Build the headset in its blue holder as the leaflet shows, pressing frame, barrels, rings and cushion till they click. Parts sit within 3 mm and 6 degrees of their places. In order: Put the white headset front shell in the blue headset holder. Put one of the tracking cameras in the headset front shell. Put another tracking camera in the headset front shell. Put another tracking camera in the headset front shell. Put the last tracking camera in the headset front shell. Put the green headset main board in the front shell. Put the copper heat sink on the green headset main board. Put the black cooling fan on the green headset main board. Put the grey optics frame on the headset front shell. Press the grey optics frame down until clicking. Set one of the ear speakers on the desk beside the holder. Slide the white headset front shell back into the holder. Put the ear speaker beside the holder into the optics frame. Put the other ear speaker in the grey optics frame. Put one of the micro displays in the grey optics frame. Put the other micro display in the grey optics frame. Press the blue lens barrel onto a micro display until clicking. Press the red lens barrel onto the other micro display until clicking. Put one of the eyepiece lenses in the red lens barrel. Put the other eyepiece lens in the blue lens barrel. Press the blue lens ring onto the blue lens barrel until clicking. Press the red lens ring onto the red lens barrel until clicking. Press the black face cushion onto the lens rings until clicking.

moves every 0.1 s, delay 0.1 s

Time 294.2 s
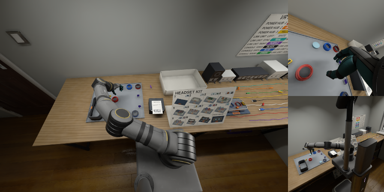C554 R448655372500600500565500576041t513512604i517566605m504566605e475591286 E495555

B518546500
B515538500
B511528500
B507518500
hold
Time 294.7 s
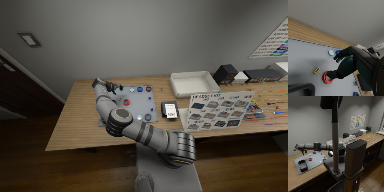C554 R448655372500600500565500576041t513512604i517566605m504566605e476591285 E495555

hold
hold
hold
R500503500
R501517501
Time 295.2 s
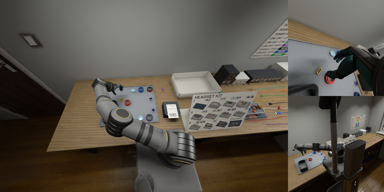C554 R448655372500600500565500576041t513512604i517566605m504566605e475591286 E495555

R502533502
R503547503
R503551502
R503546502
R503536501
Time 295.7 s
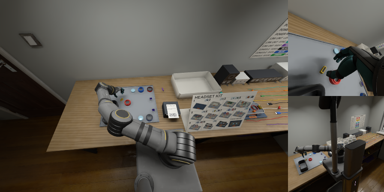C554 R448667372500600500565500576041t513512604i517566605m504566605e474597288 E495555

R502524501
R502514501
hold
R501503501
hold
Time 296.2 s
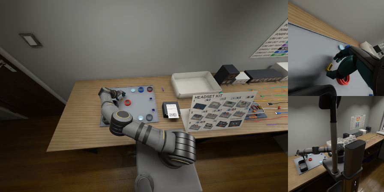C554 R449677373500600500565500576041t513512604i517566605m504566605e474603289 E495555

hold
hold
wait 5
R502508500499501500500
R503515499499502500500
R503516499
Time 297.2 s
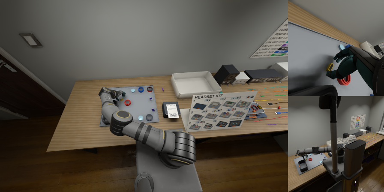C554 R449679373500600500566500575041t513512604i517566605m504566605e474603290 E495555

hold
hold
hold
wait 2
Rt500505500i500495500m500495500
hold
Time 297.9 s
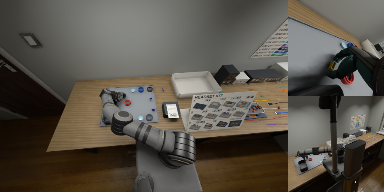C554 R449682372500600500567500575041t513512604i517566605m504566605e474606290 E495555

Rt500505500m500495500
Rt500504500i500496500m500495500
Rt500504500i500496500m500495500
Rt500504500i500496500m500495500
Rt500504500i500496500m500495500
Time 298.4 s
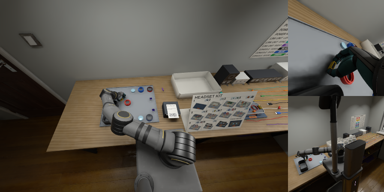C554 R449682372500600500567500575027t513519605i517559605m504558605e474606290 E495555

Rt499499500i500498500m500501500
Rt500505499m500499499
Rt500510498i500496499m500497499
Rt501514496i500494498m500495498
Rt501513497i500493498
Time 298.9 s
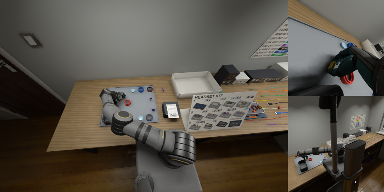C554 R449682372500600500567500575024t513520605i518557605m504557605e474606290 E495555

Ri500492498m500494498
hold
hold
R500493501t501512497m500496499
R500484501
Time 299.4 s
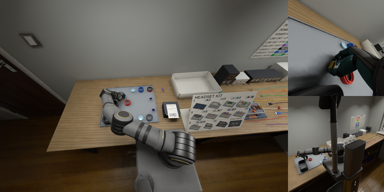C554 R449682372500600500567500575021t513522604i518557605m503553604e474606290 E495555

R500470501
R501460500
R502466500
hold
R501491500
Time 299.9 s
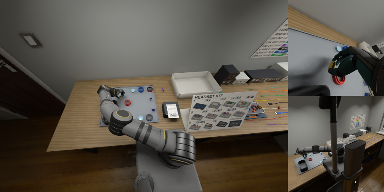C554 R449671372500600500567500575021t513522604i518557605m503554605e474599289 E495555

hold
hold
hold
hold
Rt502511497i499491497 B499494500
B497484500
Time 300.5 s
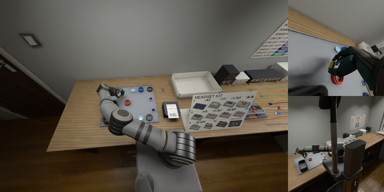C554 R449670372500600500567500575021t513522604i518557605m503554605e474598289 E495555

B495471500
B493460500
B491451500
B490444500
B489439500
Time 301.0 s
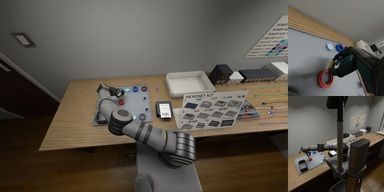C554 R449670372500600500567500575021t513522604i518557605m503554605e475598288 E495555

B488436499
B488435499
B489437500
B490442500
B490448500
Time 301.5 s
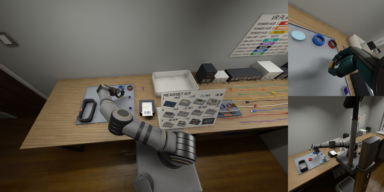C554 R449670372500600500567500575021t513522604i518557605m503554605e474598289 E495555

B492456500
B494466500
B496477500
B498489500
Rt503512498i499490498m501499500
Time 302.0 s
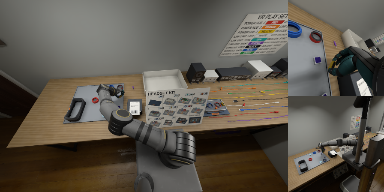C554 R448670372500600500567500575021t513522604i518557605m503554605e473598289 E495555

hold
hold
hold
R516483515500498500500
R529467530500496500500
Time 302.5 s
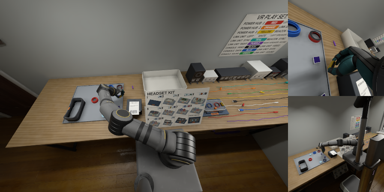C554 R449670372500600500567500575021t514522605i518558605m504554605e474598289 E495555

R541453543500494500500
R546448547500493500500
R548446549500493500500
R549446549500493500500
R549445550501493500500
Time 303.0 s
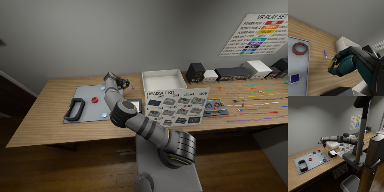C554 R462654387500600499561500579021t514522605i518558605m504554605e480588295 E495555

R549445549501493500500
R550446549501493500500
R554449547500493500500
R561458543500492500500
R569467538501492500500
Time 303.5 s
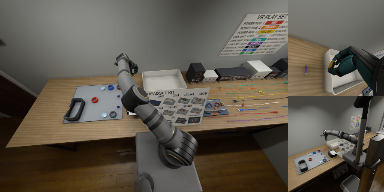C554 R481634405500600499553500585021t514522605i518558605m504554605e491580307 E495555

R577479531501491500500t501511497
R582489525501491500500
R584495521501491500500
R585498519500491500500e538490515
R586499517500491500500e541494516
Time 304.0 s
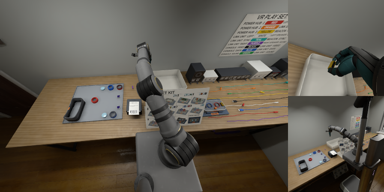C554 R510626417500600500543500590021t514522605i518558605m504554605e506575314 E495555

R587499515500491500500
R587499508501491500500
R587499499501492500500
R585499485501492500500
R582499474500491500500
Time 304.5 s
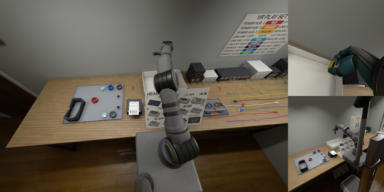C554 R543626422500600500532500595021t514522605i518558605m504554605e523572319 E495555

R580499467500491500500
R579499463500491500500
R578499462500491500500
R577499460500491500500
R574500456500491500500
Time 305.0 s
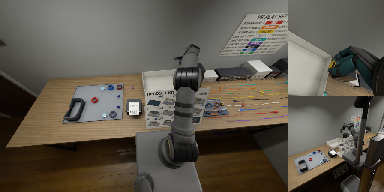C554 R574626410500600500521500598021t514522605i518558605m504554605e539564314 E495555

R570501450500491500500
R562502442500491500500e530487475
R555502434500490500500e524485471
R548503429500490500500
R544504426500490500500
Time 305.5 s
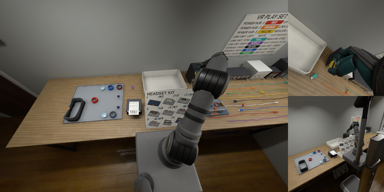C554 R600626390500600500509500600021t514522605i518558605m504554605e553559305 E495555

R542505425500490500500
R541508425500490500500
R538519430499491500500
R532534439499493500500
R523554458
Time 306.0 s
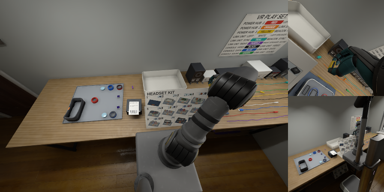C554 R617629361500600501495499600021t514522605i518558605m504554605e561555294 E495555

R513570475
R506580489
R502582496
R500572498
R499557499
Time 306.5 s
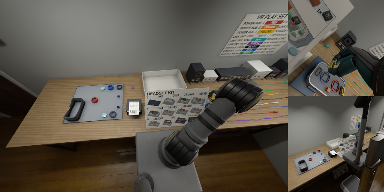C554 R623654350499600500492500600021t514522605i518558605m504554605e571562296 E495555

R499538500
R500523500
hold
hold
hold
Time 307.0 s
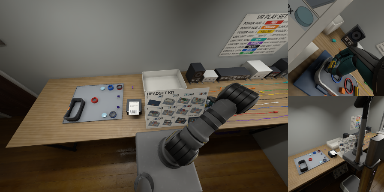C554 R622670350500600500492500600021t514522605i518558605m504554605e577570298 E495555

hold
hold
hold
R499500500500499500500
hold
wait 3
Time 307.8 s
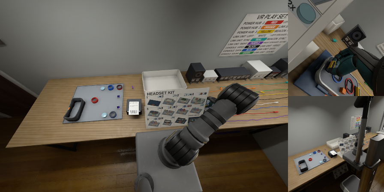C554 R622671350500600500491500600021t514522605i518558605m504554605e578570298 E495555

R500500500500502500500
R499500499500503500500
R499501499500504500500
R499501499500504500500
hold
R500501500
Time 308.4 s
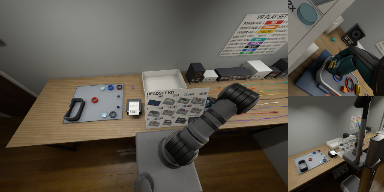C554 R622671350500600500495500600021t514522605i518558605m504554605e577569298 E495555

R500501501
R500502502
R500502502
R500502502
R500502501
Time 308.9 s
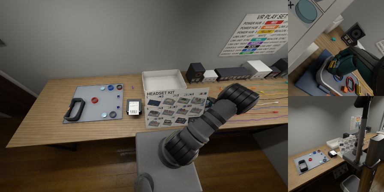C554 R622672350500600500496500600021t514522605i518558605m504554605e578570298 E495555

hold
R500502500
R499503500
R499503500
R499503500
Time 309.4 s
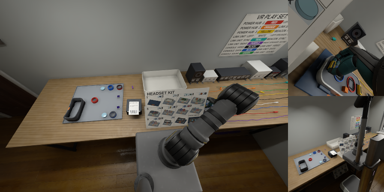C554 R622673350500600500496500600021t514522605i518558605m504554605e578570298 E495555

hold
hold
hold
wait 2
Rt500506499i499495499m500499500
R500499500t501500500i500499500m500499500
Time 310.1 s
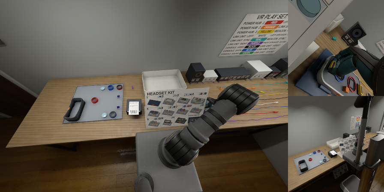C554 R622673350500600500496500600021t513522605i518558605m504554605e578571298 E495555

Rt500499500i500501500m500501500
R500498500t500499500i500502500m500502500
Rt500498500i500502500m500503500
R499496501t500497500i500503500m500504500
R499494501t500494500i500505500m500509500
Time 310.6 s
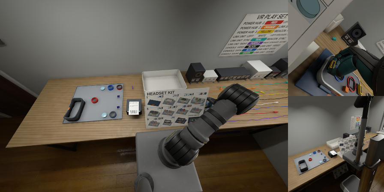C554 R622673350500600500496500600025t514520605i518560606m503556605e578570298 E495555

R500487501i500503500m500507500
R500467500t499497500e485483498
R500444500
R500426500
R498418502
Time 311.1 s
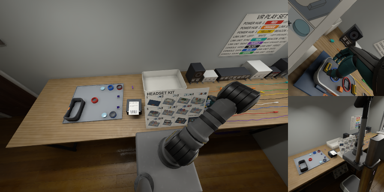C554 R622664350500600500496500600037t513515605i518564606m503564605e574566297 E495555

R491421512500500500500
R483429525
R471450543500499500500
R462470557500498500500
R456486567
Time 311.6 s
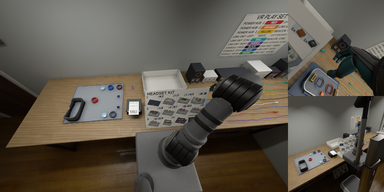C554 R619636356500600500496500600037t513515605i518564606m503564605e562555294 E495555

R453494571500498500500
R452498572500498500500
R450499572500497500500
R446499568
R440500563501498500500
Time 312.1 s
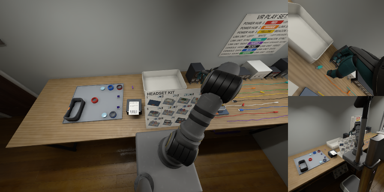C554 R601633383500600499493501600037t513515605i518564606m503564605e557558303 E495555

R433500553501498500500
R427500545501498500500
R422499537501498500500
R420499533501498500500
R418499531501497500500e463505512
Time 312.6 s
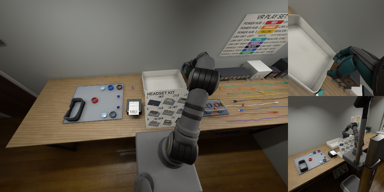C554 R576633403500600500490500599037t513515605i518564606m503564605e548562311 E495555

R418500530
R418500527500497500500
R417500522
R416499511500498500500
R415499499501498500500
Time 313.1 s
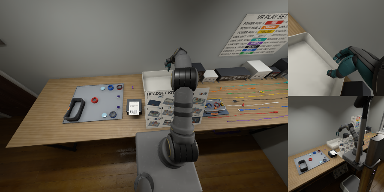C554 R544633415500600500487500599037t513515605i518564606m503564605e534565316 E495555

R416499487501498500500
R417499479501498501500
R418500474500498501500
R419500472500497500500
R419500470
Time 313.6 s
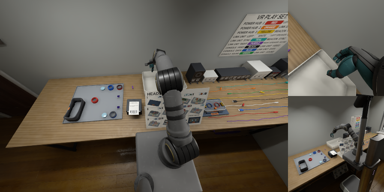C554 R512633412500600501484499599037t513515605i518564606m503564605e519563311 E495555

R420500468500498500500
R423500462499498500500
R428500455499498501500e467496467
R435502446500497501500
R442502438
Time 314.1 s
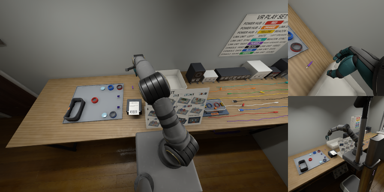C554 R481633399500600500481500598037t513515605i518564606m503564605e506561301 E495555

R447503433500497500500
R451504430
R452505430499498500500
R453508430499498500500
R456519435
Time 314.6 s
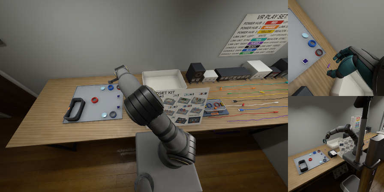C554 R459634374500600501478499598037t513515605i518564606m503564605e498556283 E495555

R461534443500498500500
R473553460
R485569477
R494579490
R499582497
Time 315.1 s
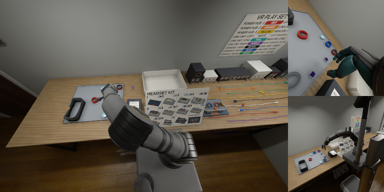C554 R445648354500600501476499597037t513515605i518564606m503564605e489561271 E495555

R501572499
R501557499
R502538500
R501523500
hold
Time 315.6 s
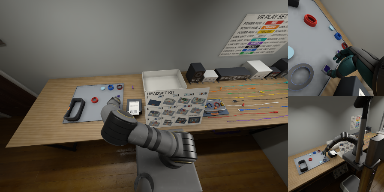C554 R444674353500600501476500597037t513515605i518564606m503564605e480575276 E495555

hold
hold
hold
hold
R503504499499500500500
R504509498
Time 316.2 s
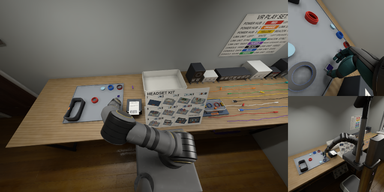C554 R444677353500600501476499597037t513515605i518564606m503564605e479576277 E495555

R504513498
R503514499
R501510500
R501506500
R501502500500501500500
